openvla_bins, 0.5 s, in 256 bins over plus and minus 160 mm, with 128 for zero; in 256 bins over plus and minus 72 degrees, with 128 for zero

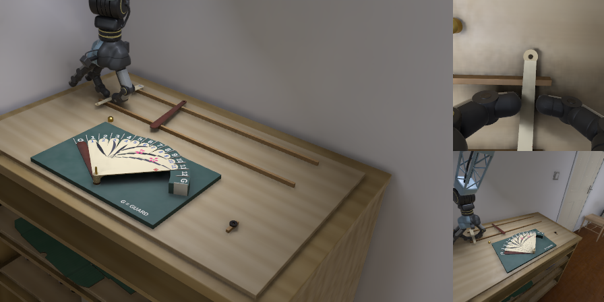R -327 -151 1473, -10 84 53, -80 -38 45, 15, tips 0 -20 158, 30 124 157, 0 18 160, -30 124 157. Camera 1472, 7 -85 -52

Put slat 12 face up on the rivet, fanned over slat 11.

128 128 129 131 126 131 14 128 131 128 128 128 128 128 124 128 128 128 128
